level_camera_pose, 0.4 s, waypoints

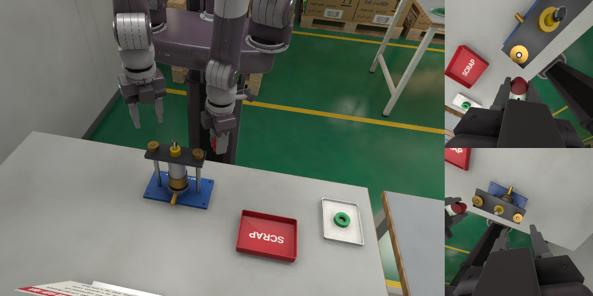R -161 490 574, -1 100 1, -91 0 -42, 46. L 17 582 587, 0 100 1, -37 -1 93, 34. Base. Camera 1596, 3 71 70, 100 -5 0
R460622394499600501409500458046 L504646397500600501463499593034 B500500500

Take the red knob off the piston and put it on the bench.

R476637392500600500409500458046 L521666400500600501492499600000
